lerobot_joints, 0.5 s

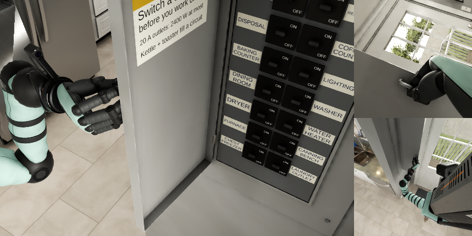R joints -73 50 130 74 -14 17, 395 333 1497, 76 55 34, 59 -81 0, 0, tips 14 40 124, 21 49 125, 5 48 122, -11 47 122, -29 50 109. Torso joints 555. Base. Camera 700 -7 1870, -38 61 -70, 85 53 1
{"j1.pos": -72.8, "j2.pos": 49.6, "j3.pos": 129.9, "j4.pos": 73.7, "j5.pos": -13.8, "j6.pos": 16.7, "grip.pos": 0, "thumb_x.pos": 14.4, "thumb_y.pos": 39.9, "thumb_z.pos": 123.6, "index_x.pos": 20.6, "index_y.pos": 49.0, "index_z.pos": 125.2, "middle_x.pos": 5.0, "middle_y.pos": 47.5, "middle_z.pos": 122.4, "ring_x.pos": -10.7, "ring_y.pos": 46.8, "ring_z.pos": 122.0, "little_x.pos": -28.6, "little_y.pos": 49.5, "little_z.pos": 108.6, "t1.pos": 555.4, "forward.pos": 0.0, "left.pos": 0.0, "turn_left.pos": 0.0}

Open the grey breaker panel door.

{"j1.pos": -77.9, "j2.pos": 49.7, "j3.pos": 128.3, "j4.pos": 74.0, "j5.pos": -4.5, "j6.pos": 15.8, "grip.pos": 0, "thumb_x.pos": 21.4, "thumb_y.pos": 68.9, "thumb_z.pos": 109.6, "index_x.pos": 19.6, "index_y.pos": 33.0, "index_z.pos": 118.2, "middle_x.pos": 5.0, "middle_y.pos": 44.9, "middle_z.pos": 120.9, "ring_x.pos": -10.3, "ring_y.pos": 47.0, "ring_z.pos": 122.1, "little_x.pos": -29.6, "little_y.pos": 49.5, "little_z.pos": 108.6, "t1.pos": 555.2, "forward.pos": -0.2, "left.pos": 0.0, "turn_left.pos": 0.0}
